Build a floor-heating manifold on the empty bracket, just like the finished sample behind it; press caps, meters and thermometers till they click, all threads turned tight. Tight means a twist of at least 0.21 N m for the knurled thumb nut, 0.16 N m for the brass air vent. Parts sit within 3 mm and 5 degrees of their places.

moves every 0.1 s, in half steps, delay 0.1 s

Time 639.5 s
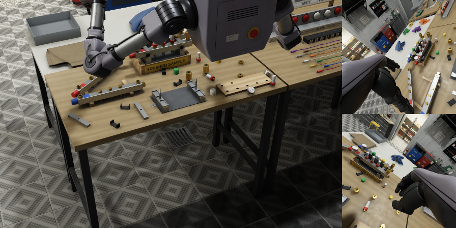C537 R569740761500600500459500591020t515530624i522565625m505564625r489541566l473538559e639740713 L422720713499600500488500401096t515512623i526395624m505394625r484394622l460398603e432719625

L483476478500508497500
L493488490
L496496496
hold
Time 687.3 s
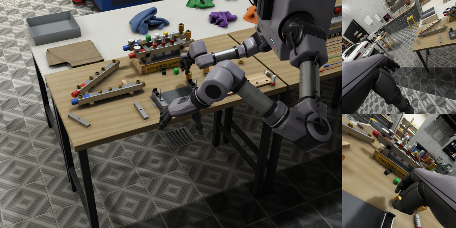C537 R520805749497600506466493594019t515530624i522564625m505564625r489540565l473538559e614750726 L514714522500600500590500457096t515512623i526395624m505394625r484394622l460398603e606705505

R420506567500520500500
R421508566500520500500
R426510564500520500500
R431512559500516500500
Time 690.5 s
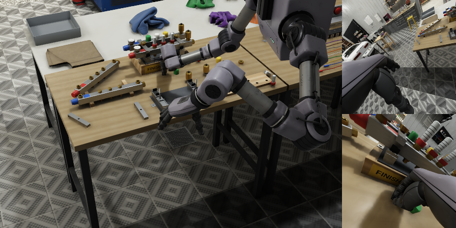C537 R494823773500600506488494599002t515537624i521554625m505554625r489540566l473538559e572749724 L514714522500600500590500457096t515512623i526395624m505394625r484394622l460398603e606705505

Ri499493497r500500497l500500498
R500498500i499491496m500493496r500500497l500500498
R499496499l500500498
R500490500r500500497l500500498
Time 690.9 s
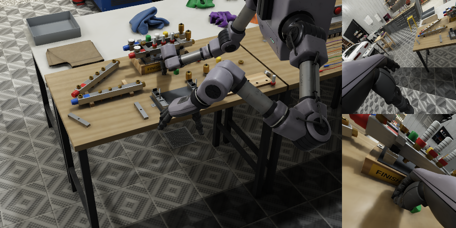C537 R494823772499600506488494599000t515539624i521555625m505554625r489540562l473538557e572749724 L514714522500600500590500457096t515512623i526395624m505394625r484394622l460398603e606705505

R501484499r500500497l500500498
R503484494
R504486490r500501497l500501498
R506492489
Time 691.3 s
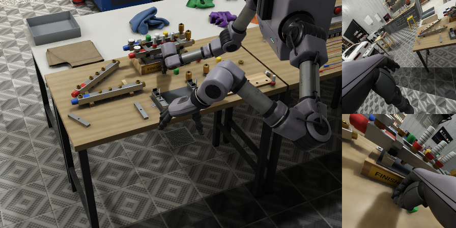C537 R494820772499600506488494599000t515539624i521555625m505554625r488540558l473538554e574749725 L514714522500600500590500457096t515512623i526395624m505394625r484394622l460398603e606705505

R504496493
Rr500501499l500501498
hold
hold
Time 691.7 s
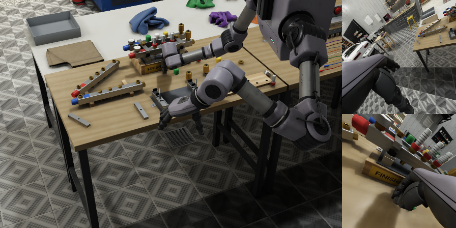C537 R495819770500600506488494599000t515539624i521555625m505554625r488542556l472540552e575750725 L514714522500600500590500457096t515512623i526395624m505394625r484394622l460398603e606705505

R500496500
R499488499
R500474500
R500462500
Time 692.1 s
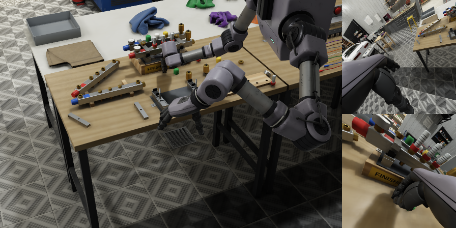C537 R495817770499600506488494599000t515539624i521555625m505554625r488542556l472540551e576749725 L514714522500600500590500457096t515512623i526395624m505394625r484394622l460398603e606705505

R501452501
R500446500
R500446500
R500454500
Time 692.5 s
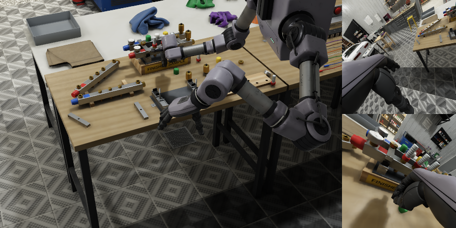C537 R495808770499600506488494599000t515539624i521555625m505554625r488542556l472540551e579749729 L514714522500600500590500457096t515512623i526395624m505394625r484394622l460398603e606705505

R500470500
R500482500
hold
hold
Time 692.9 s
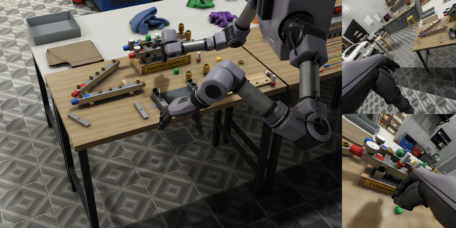C537 R495801770499600506488494599000t515539624i521555625m505554625r488542556l472540551e580747732 L514714522500600500590500457096t515512623i526395624m505394625r484394622l460398603e606705505

hold
hold
B503502500
B511506500
B524513500
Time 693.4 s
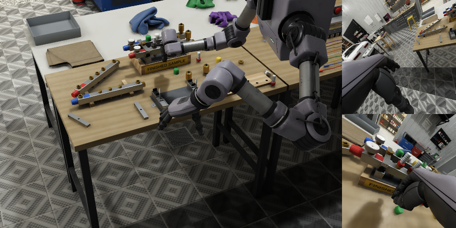C537 R495801770500600506488494599000t515539624i521555625m505554625r488542556l472540551e580747732 L514714522500600500590500457096t515512623i526395624m505394625r484394622l460398603e606705504

B536520500
B546526499
B552529499
B555530500
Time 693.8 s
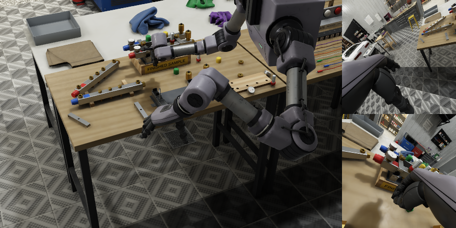C537 R483801760499600506488494599000t515539624i521555625m505554625r488542556l472540551e568747722 L502714512500600500590500457096t515512623i526395624m505394625r484394622l460398603e594705495

B554529500
B550527500
B542524499
B532518500
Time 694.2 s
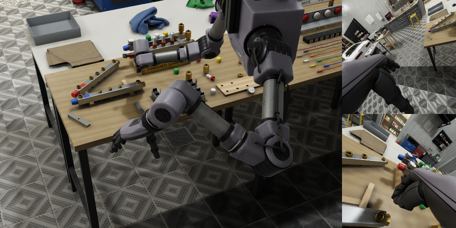C537 R460801743499600506489494599000t515539624i521555625m505554625r488542556l472540551e548747706 L479714495500600500590500457096t515512623i526395624m505394625r484394622l460398603e573705479

R501500501 B520511500
hold
hold
hold
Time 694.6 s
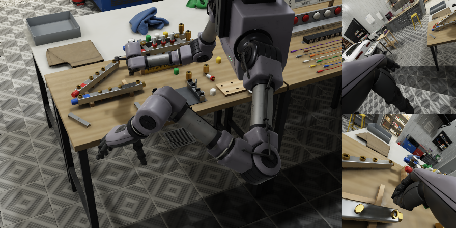C537 R454801738500600506489494599000t515539624i521555625m505554625r488542556l472540551e539747699 L473714490500600500590500457096t515512623i526395624m505394625r484394622l460398603e564705472

hold
hold
hold
R501500499
R506498494501498501500
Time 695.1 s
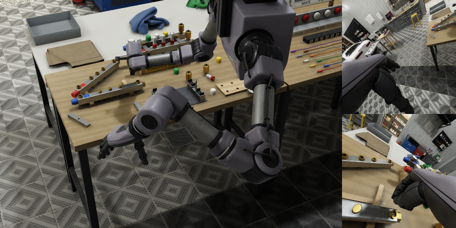C537 R454801738500600506489494599000t515539624i521555625m505554625r488542556l472540551e539747700 L473714490500600500590500457096t515512623i526395624m505394625r484394622l460398603e565705472

R515498484501496501500
R534494466503492503500
R548490449504488507500
R562490434506486508500
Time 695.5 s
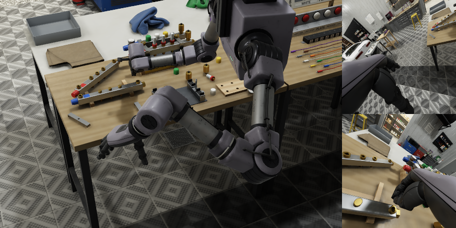C537 R457800735498600508486492599000t515539624i521555625m505554625r488542556l472540551e544748700 L473714490500600500590500457096t515512623i526395624m505394625r484394622l460398603e565705472

R570488426507484510500
R573488423507482510500
R571488424506482511500
R571488424504482510500
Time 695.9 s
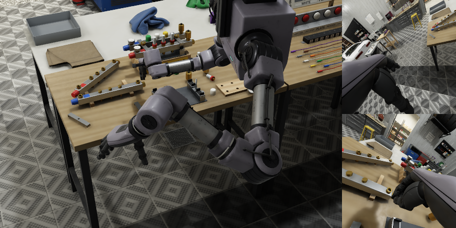C537 R471797720490599512475486596000t515539624i521555625m505554625r488542556l472540551e564751695 L473714490500600500590500457096t515512623i526395624m505394625r484394622l460398603e565705472

R571490424504482510500
R573494423506482511500
R570502426506484511500
R564516432504484510500
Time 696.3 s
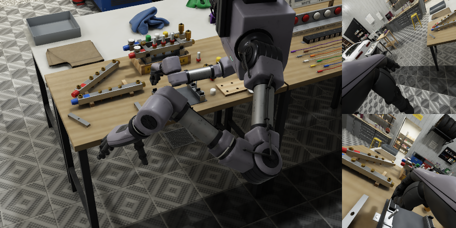C537 R486795704481597514464479591000t515539624i521555625m505554625r488542556l472540551e586751681 L473714490500600500590500457096t515512623i526395624m505394625r484394622l460398603e565705472

R553530443503486508500
R535544461500490506500
R518554479499494504500
R508556491
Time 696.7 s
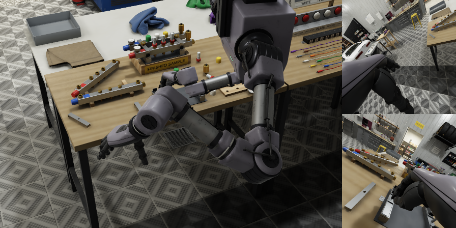C537 R497800692474595515458475587000t515539624i521555625m505554625r488542556l472540551e600746667 L473714490500600500590500457096t515512623i526395624m505394625r484394622l460398603e565705472

R504554499
R500536500
R500520500
R500508500
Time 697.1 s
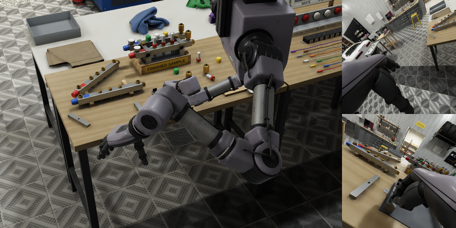C537 R498810691473595514457474587000t515539624i521555625m505554625r488542556l472540551e599747668 L473714490500600500590500457096t515512623i526395624m505394625r484394622l460398603e565705472

hold
hold
R499500499
hold
hold
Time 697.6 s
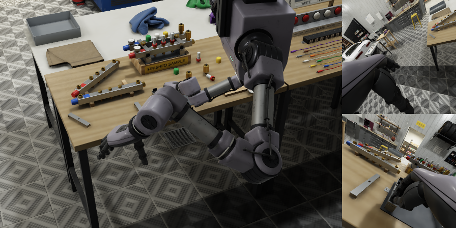C537 R498811691473595514457475587000t515539624i521555625m505554625r488542556l472540551e599747668 L473714490500600500590500457096t515512623i526395624m505394625r484394622l460398603e565705472

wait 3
R500502500
R501506501501500501500
R501510501
R501512501
R500512500
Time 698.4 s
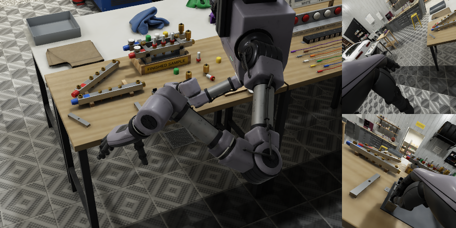C537 R498812691472595515457474586000t515539624i521555625m505554625r488542556l472540551e599747668 L473714490500600500590500457096t515512623i526395624m505394625r484394622l460398603e565705472

R504506499499500501500
R507502499499500496500
R501502501496500484500
R492502503493500473500
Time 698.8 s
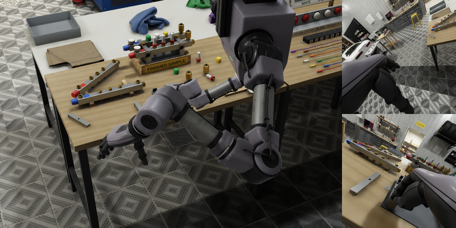C537 R499814691473595514457475587000t515539624i521555625m505554625r488542556l472540551e599747668 L473714490500600500590500457096t515512623i526395624m505394625r484394622l460398603e565705472

R490502502493500468500
R492504500493500470500
R494508500496500482500
R497508500
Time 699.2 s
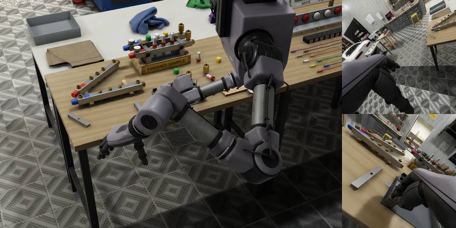C537 R498815691490599510453487587000t515539624i521555625m505554625r488542556l472540551e592750668 L473714490500600500590500457096t515512623i526395624m505394625r484394622l460398603e565705472

R500510500
R500512500
R500500500
hold
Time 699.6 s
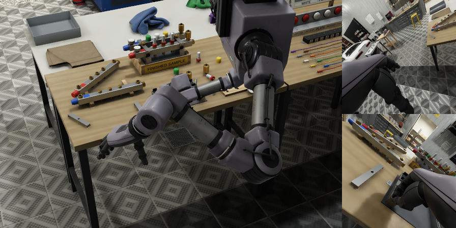C537 R497816692495600509453490587000t515539624i521554625m505554624r488542556l472540551e591751668 L473714490500600500590500457096t515512623i526395624m505394625r484394622l460398603e565705472

hold
hold
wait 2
R503502500t502512496i499492497m500494498r500501500
Rt501505499i500497499m500498499
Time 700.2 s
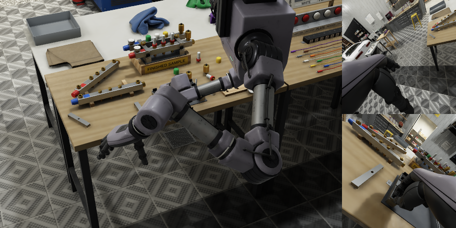C537 R497816692495600508453490588000t515539624i521555625m505554624r488542556l472540551e591751668 L473714490500600500590500457096t515512623i526395624m505394625r484394622l460398603e565705472

Rt500499500i500501500m500500499r500499500
Rm500501500r500499500
Rt500499500i500501500m500501500
R500502500m500501500
R500498500t500497500i500502500m500503500
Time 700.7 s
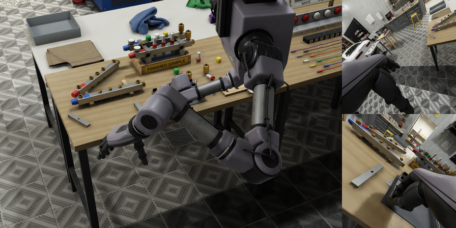C537 R497816692495600508453490588004t515537624i521556625m505555625r488542556l472540551e591751668 L473714490500600500590500457096t515512623i526395624m505394625r484394622l460398603e565705472

R500490500t500496500i500504500m500504500
R500476500t500496500i500503500m500503500
R499458501t500498500i500502500m500502500r500499504l500499504
R494444503i500501500m500502500r500499505
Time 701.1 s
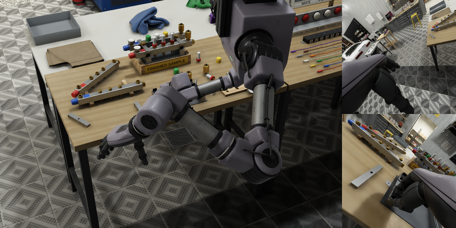C537 R497813692495600508453490588011t515534624i522560625m505559625r488542556l472540551e592751668 L473714490500600500590500457096t515512623i526395624m505394625r484394622l460398603e565705472

R486434506t500498500i500502500m500503500r500500506l500499505
R465442513499500499500t500495500i501506500m500506500r500499506l500499504
R439456522t500492500i501509500m500508500l500499504
R417478530499502499500t500490500i501510500m500510500r500499503
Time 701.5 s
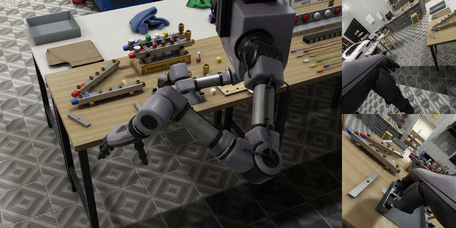C537 R494801693495600508453491588017t515531624i522562625m505563625r489541563l473538557e590751670 L473714490500600500590500457096t515512623i526395624m505394625r484394622l460398603e565705472

R401494535499502499500t500489500i501510500m500511500
R396504538497502497500t500488500i501511500m500511500
R396508538t500490500i501509500m500509500
R394510539497502500500
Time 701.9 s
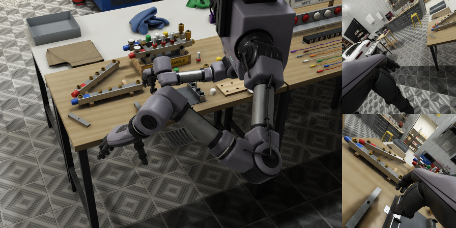C537 R475799700497600506454493588043t515518624i523576625m505576625r489540566l473538559e570755679 L473714490500600500590500457096t515512623i526395624m505394625r484394622l460398603e565705472

R396510538497502500500
R394508539497502500500
R394508539499502499500
R397510539499502499500
